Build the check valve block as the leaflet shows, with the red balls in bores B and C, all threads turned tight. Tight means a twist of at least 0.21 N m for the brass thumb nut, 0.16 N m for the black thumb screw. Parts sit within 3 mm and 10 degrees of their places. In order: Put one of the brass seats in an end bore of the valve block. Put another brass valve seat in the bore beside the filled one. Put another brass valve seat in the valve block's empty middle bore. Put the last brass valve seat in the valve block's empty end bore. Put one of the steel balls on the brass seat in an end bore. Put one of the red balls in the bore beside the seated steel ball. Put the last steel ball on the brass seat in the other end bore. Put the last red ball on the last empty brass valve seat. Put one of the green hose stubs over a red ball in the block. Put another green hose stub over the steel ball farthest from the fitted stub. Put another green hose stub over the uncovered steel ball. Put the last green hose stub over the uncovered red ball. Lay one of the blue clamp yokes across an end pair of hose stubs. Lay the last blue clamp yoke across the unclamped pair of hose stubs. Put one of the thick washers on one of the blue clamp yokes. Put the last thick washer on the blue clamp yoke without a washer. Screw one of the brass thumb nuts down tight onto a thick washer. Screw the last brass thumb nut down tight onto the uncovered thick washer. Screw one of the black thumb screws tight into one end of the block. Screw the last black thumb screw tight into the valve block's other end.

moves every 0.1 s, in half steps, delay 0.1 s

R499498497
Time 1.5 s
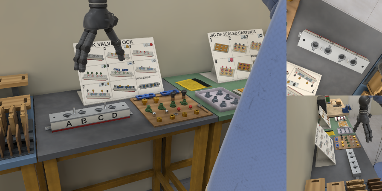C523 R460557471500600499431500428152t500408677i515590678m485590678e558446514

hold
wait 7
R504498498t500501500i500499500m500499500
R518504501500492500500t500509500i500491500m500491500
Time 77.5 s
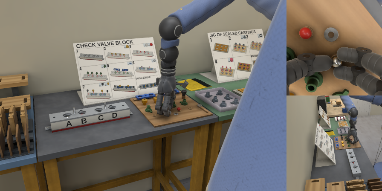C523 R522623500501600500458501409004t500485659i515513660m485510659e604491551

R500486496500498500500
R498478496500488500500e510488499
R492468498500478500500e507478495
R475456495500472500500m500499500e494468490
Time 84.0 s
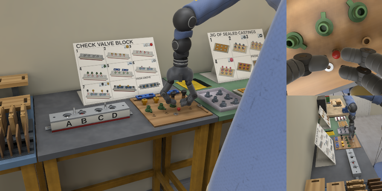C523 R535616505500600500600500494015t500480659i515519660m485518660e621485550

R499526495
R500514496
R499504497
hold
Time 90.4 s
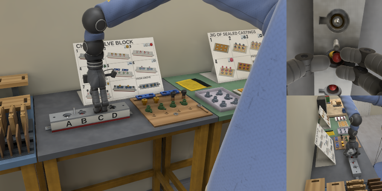C523 R450613488500600500540500408014t500481659i515519660m485515660e543488528

hold
hold
hold
hold
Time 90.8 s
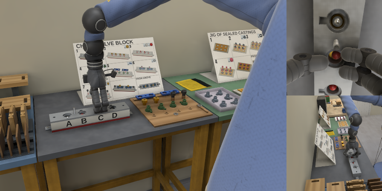C523 R450613488500600500540500408016t500480658i515519660m485518660e543488528

hold
R499482497
R499464497
R499450497e505470491
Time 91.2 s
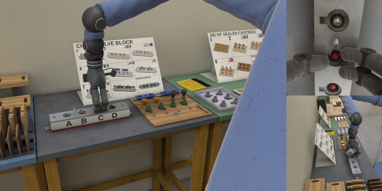C523 R450610488500600500540500408016t500480658i515519660m485518660e544486528

R501448498499500497500
R501452498
R499464497
R499480497500500500500
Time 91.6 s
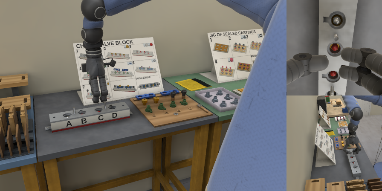C523 R450601488501600500540500408016t500480658i515519660m485518660e545480527

hold
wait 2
Rt500497503i500502503m500503503
Rt500482514i500517513m500518513
Rt500460520i500544520m500544520
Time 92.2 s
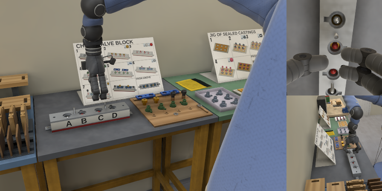C523 R450600488500600500540500408017t500480659i515519661m485519661e545479527

Rt500442516i500559515m500559515
Rt500446505i500553505m500553505
Rt500469499
Rt500485496i500514497m500514497
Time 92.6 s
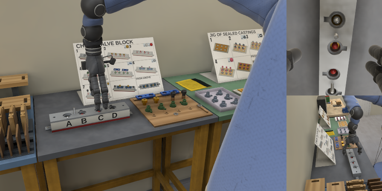C523 R450600488500600500540500408130t500423680i515576681m485576681e545479527

hold
hold
R505482499t500507500i500493500m500492500
R512470502500498500500t500514500i500488500m500488500
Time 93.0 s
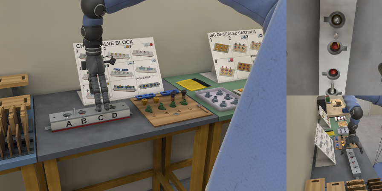C523 R450600488500600500540500408152t500409677i515590678m485590678e545479527

R537468512500496500500i500489500m500489500
R562478520500496500500t500509499i500490499m500490499
R584486530t500506500i500490500m500489500e578488538
R597492535500498500500t500505500i500489500m500489500
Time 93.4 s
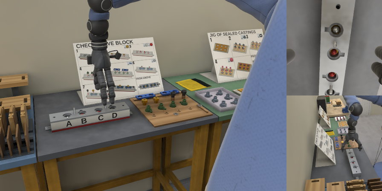C523 R458595491500600500542500409130t500423677i515576679m485576678e554476530

R602494535501496498500t500505500i500489500m500488500
R602496535499496497500t500507500i500489500m500489500
R599496536t500507500i500489500m500489500e596502534
R603498538499498497500t500508500i500489500m500488500e600500530
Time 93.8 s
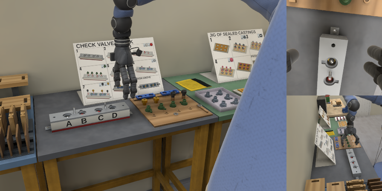C523 R479594499500600500544500410110t500430677i515563678m485562678e574475539

R602498535501496498500t500508500i500489500m500488500e601504528
R604496536t500509500i500489500m500488500e607510527
R604500536499498497500t500509500i500488500m500488500e606516524
R604504536499496497500t500509500i500488500m500488500e609516519
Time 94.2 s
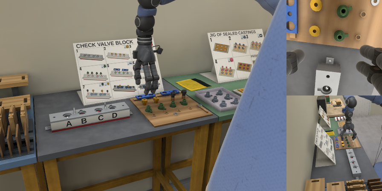C523 R503594508500600500546500411084t500441677i515548678m485547678e603476546

R597512535t500509500i500488500m500488500e604522516
R594522533501498498500t500511500i500488500m500488500e598530515
R576536528501498498500t500512500i500487500m500488500e577536514
R555544517501496498500t500512500i500487500m500487500e549538512
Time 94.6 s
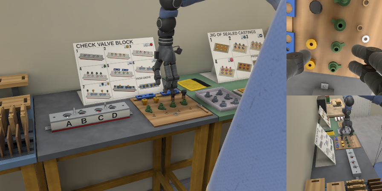C523 R522597515500600500547500412061t500451677i515536678m485534678e619479548

R528544507t500512500i500487500m500488500e522534510
R512536503501498498500t500512500i500494500m500494500e509522508
R504518500t500513500i500494500m500495500e502512504
Rt500513500
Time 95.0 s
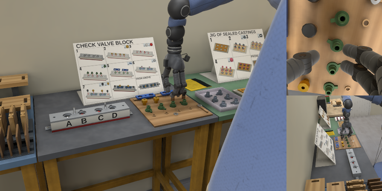C523 R530607518501600500549500413031t500468677i515522679m485521678e625485550

Rt500502499i500496499m500497499
Rt500503499i500496499m500496499
R499500497t500502500i500499500m500499500
R500512496t500506499i500498499m500498499
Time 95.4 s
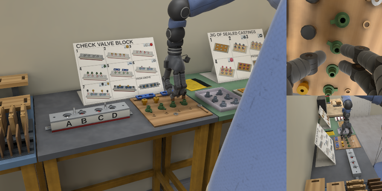C523 R530607518501600500549500413021t500475676i515518678m485518678e626485550

R500524496t500506499i500497499m500498499
R500532496t500502500i500501500m500502500
R500534496
R502526497
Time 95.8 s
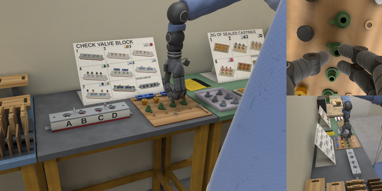C523 R530613518501600500549500413013t500480676i515516677m485517677e624489552

R503516495
R502506497
hold
hold
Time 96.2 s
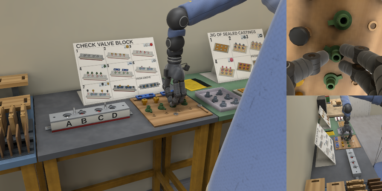C523 R530616518501600500549500413016t500480676i515518678m485518678e623491552

Rt500503500i500496500m500497500
Rt500504500m500496500
Rt500504500i500495500m500496500
Rt500504500i500495500m500496500
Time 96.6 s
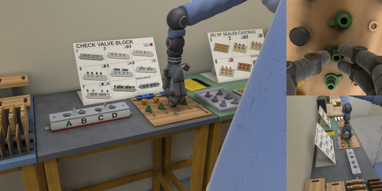C523 R530616518501600500549500413010t500483676i515515678m485516678e623491552

Rt500504500i500495500m500496500
Rt500499500i500499500m500496500
Rt500501500i500499500m500501500
Rt500503499i500497499m500499499
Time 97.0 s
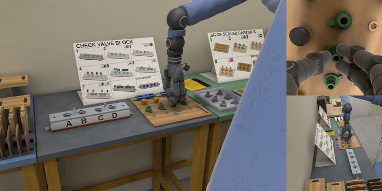C523 R530616518501600500549500413006t500484677i515512678m485513678e623491552

Rt500505498m500499499
hold
hold
Rt500503499m500498499
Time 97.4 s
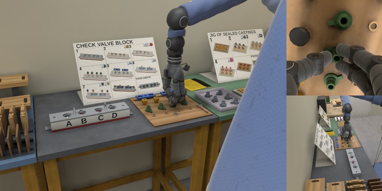C523 R530616518501600500549500413005t500485676i515512678m485513678e623491552

Ri500496498m500497499
hold
hold
R500484496i500497499
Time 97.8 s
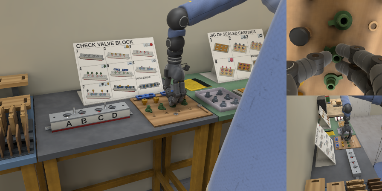C523 R530616518501600500549500413004t500485676i515511678m485513678e623491552

R498466496500498500500
R491446495500496500500t500504499e511470493
R481434489500494500500e499464490
R456428480500492500500e470458488
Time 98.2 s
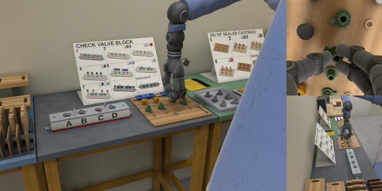C523 R528607517500600500552500414004t500486676i515511678m485513678e624485550

R432432470500490500500e439460486
R413448464500490500500e417462484
R403468460500492500500e405472485
R399484458500492500500e396484484
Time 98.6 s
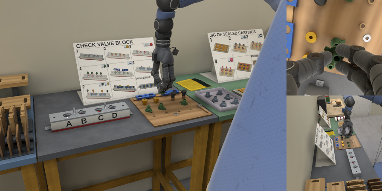C523 R511596511500600500557500418004t500486676i515512678m485513678e607476547

R398492457500492500500e393492482
R398496457500492500500e395496479
R399496456499492502500e398502476
R399496456501490503500e402502474
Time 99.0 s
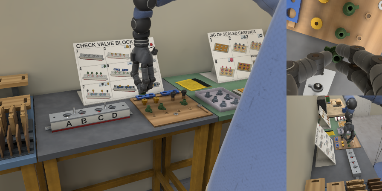C523 R490595502501600500562499422004t500486676i515512678m485513678e583474542

R398496457501490503500e402504469
R398498457501492503500e404502463
R398498457501492503500
R398498457501492503500
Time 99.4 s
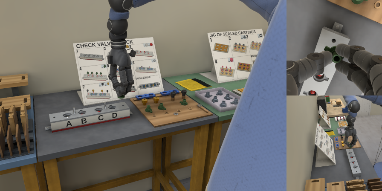C523 R471595495501600500566499425004t500486676i515512678m485513678e567474536

R398500457500492500500
R399504458500490500500e409510450
R401508459501490503500e413512448
R412516464501492503500e425518455
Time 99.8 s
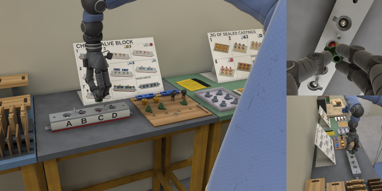C523 R449596487501600499571499430004t500486676i515512678m485513678e546475525

R428524468501492503500
R452530479501492503500
R475530488501492503500
R491522495
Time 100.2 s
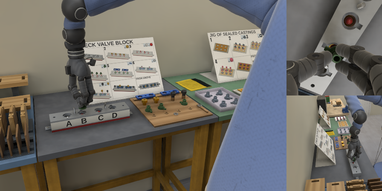C523 R435602482501600499575499434004t500486676i515512678m485513678e532479517

R499510497t500502499m500498500
hold
hold
Rt500503499m500498499
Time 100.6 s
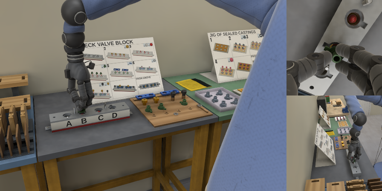C523 R434604481500600500576500435004t500485676i515511678m485513678e531481516

hold
hold
hold
R501498498
hold
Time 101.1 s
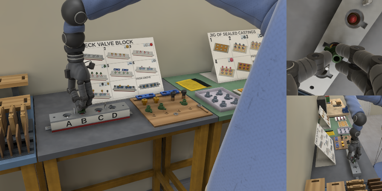C523 R434604481500600500576500435004t500485676i515511678m485513678e531481517

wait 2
R503500499499500502500
R502502504495500504500
R503504506493502505500
R501504503
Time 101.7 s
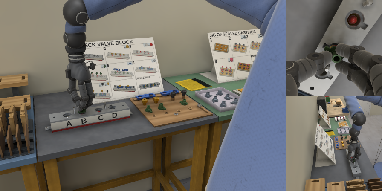C523 R435605482498600497576500435004t500485676i515511678m485513678e534483520

R499506497498500503500
R499506495
R501508498
R501508498
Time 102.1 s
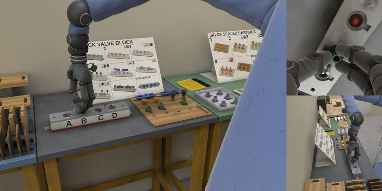C523 R435607482496600496576500435004t500485676i515511678m485513678e535484521

hold
hold
R501496498t500504498m500498499
hold
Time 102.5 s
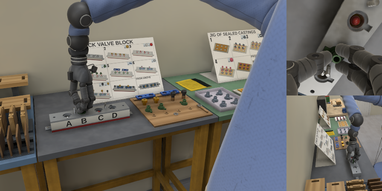C523 R435608483496600496576500435004t500485676i515511678m485513678e535485521

hold
hold
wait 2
Rt500503499i500498499
Rt500499500i500501500m500501500
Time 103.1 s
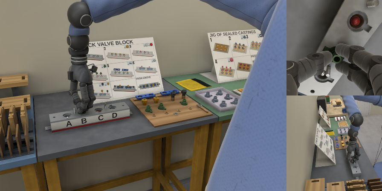C523 R435608483496600496576500435004t500486676i515511678m485513678e535485521

Rt500496500i500505500m500504500
Rt500496500i500506500
Rt500496500i500506500m500504500
Rt500498501
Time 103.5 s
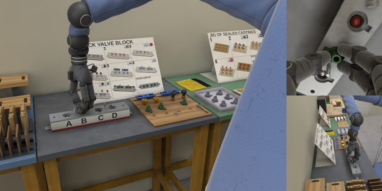C523 R435608483496600496576500435012t500482676i515516678m485517678e535485521

Ri500501500
hold
hold
R499482497501500498500
R504466498i500501500
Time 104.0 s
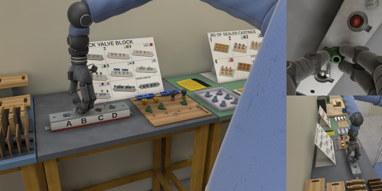C523 R435607483496600496576500435015t500481677i515518678m485518678e535485521

R523458504501498498500
R547462515503494499500
R573474526504494498500
R591484534502494497500
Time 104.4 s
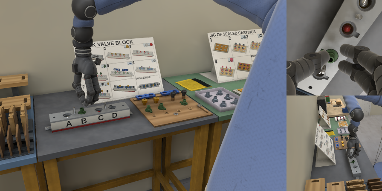C523 R441600485497600497578501437015t500481677i515518678m485518678e539480523

R599492536502494497500e577484542
R600496534502492497500e578488540
R598496533502492497500e579490539
R597496535502494497500e582496538
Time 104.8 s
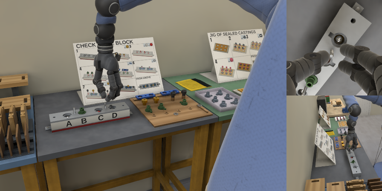C523 R462599493498600499581501441015t500481677i515518678m485518678e556476531

R600498534502494497500e584494534
R600498534502494497500e586496531
R597496535501492498500e590496528
R597498535499494497500
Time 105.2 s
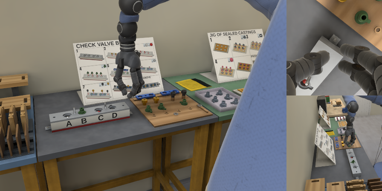C523 R484599501499600500583501445015t500481677i515518678m485518678e575474539

R599496536499494497500
R600496534499494497500
R600498534501492498500e604508520
R597498535501492498500e604508516
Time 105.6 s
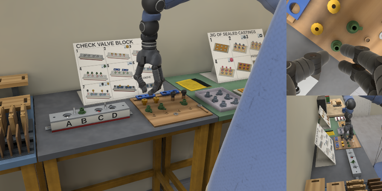C523 R505599509500600499586500449015t500481677i515518678m485518678e597475545

R597498535501494498500e606512512
R599498536501494498500e610518510
R598504533501494498500e609524507
R594510533499494497500e605530505
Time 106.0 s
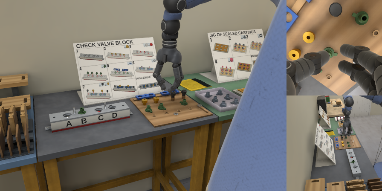C523 R526599517499600500589501454015t500481677i515518678m485518678e620477547

R581518528499494497500e590534503
R566526522501494498500e568534502
R539528513501494498500
R520528505501494498500
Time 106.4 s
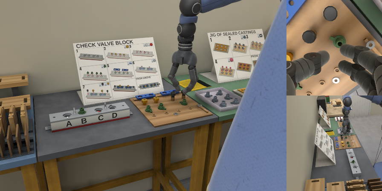C523 R542604523500600500591500458015t500481677i515518678m485518678e640483548

R507516500501496498500
hold
R499496497
hold
hold
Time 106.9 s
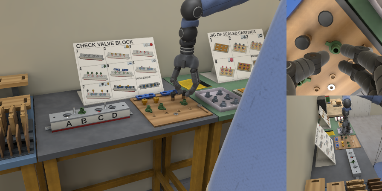C523 R544607523500600500592499460015t500481677i515518678m485518678e641485548

hold
hold
R498498496
hold
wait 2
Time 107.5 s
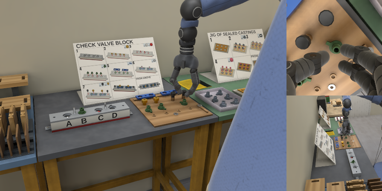C523 R543607523501600500592499460015t500481677i515518678m485518678e641485549

R501520498
R501542498500498500500
R501544498
R501530498502498501500t500505499i500496500m500497500
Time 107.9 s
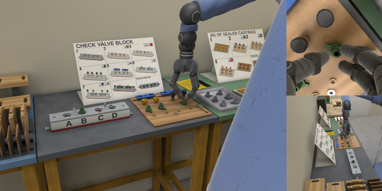C523 R543613523501600499592499460015t500481677i515518678m485518678e640488550

R502514497t500506499m500496500e503506502
Rt500505500i500495500
Rt500504500i500495500m500496500
Rt500499500i500495500m500496500
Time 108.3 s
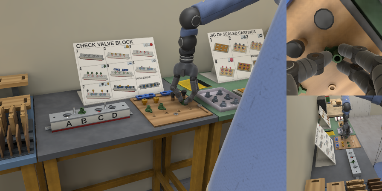C523 R544616523500600500592500461007t500486677i515515678m485515678e639489550

Rt500501499i500499499m500499500
Rt500505498i500498499m500498499
Rt500507498m500499499
Rm500498499
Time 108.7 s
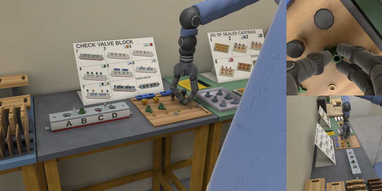C523 R544616523500600500592500461005t500486676i515513678m485514678e639489550

R499494497i500497499m500497499
R499482497
R496468495
R484454491500504500500
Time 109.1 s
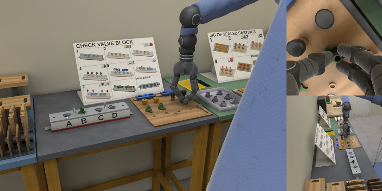C523 R543614523500600500592500461004t500487676i515514678m485514678e639489550

R470444485500508500500
R442446476500510500500e448462493
R416456466500512500500
R400470461500512500500
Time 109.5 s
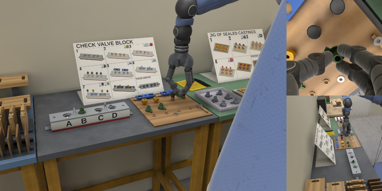C523 R534604520500600500590500456004t500487676i515514678m485514678e634483549

R398484460500510500500e390478495
R398492460500510500500e391484493
R399496458502510501500e393492489
R399496458501510503500e397500487
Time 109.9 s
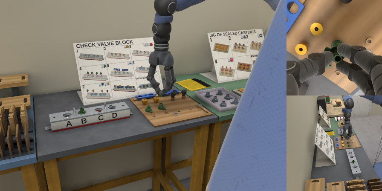C523 R510601511501600501585500448004t500487676i515514678m485514678e604476546

R398496460499510502500e399500484
R398496460499510502500e399502479
R398500457501510503500e400506477
R399500458501510503500e402508474
